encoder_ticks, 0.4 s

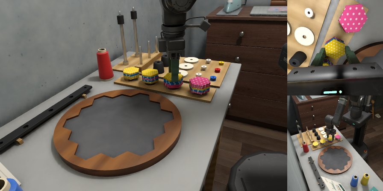R joints -9 50 93 0 37 2, 541 9 59, 0 0 -100, -12 99 0, 55. Torso joints 508. Camera 556 608 334, 12 -85 -51, -99 -10 -7
1947,2620,3105,2048,2465,2069,55,508

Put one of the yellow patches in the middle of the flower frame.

1944,2615,3099,2047,2477,2073,49,508
